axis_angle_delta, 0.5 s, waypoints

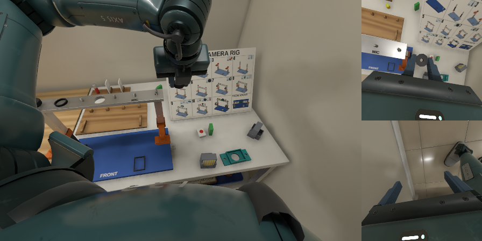R 137 -354 429, 0 -1 -100, -66 75 -1, 110. L 414 191 1090, 42 27 -87, 54 -84 0, 29. Base. Head 26 49. Camera 100 34 1327, 60 29 -75, 44 -90 0

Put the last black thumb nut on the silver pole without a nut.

right position: 0.0 0.0 0.0; rotation: 0.09 0.42 -0.90 0.1
left position: -0.7 2.1 0.2; rotation: 0.16 0.00 0.99 2.8; gripper: 0.1
base: 0.0 0.0 0.0
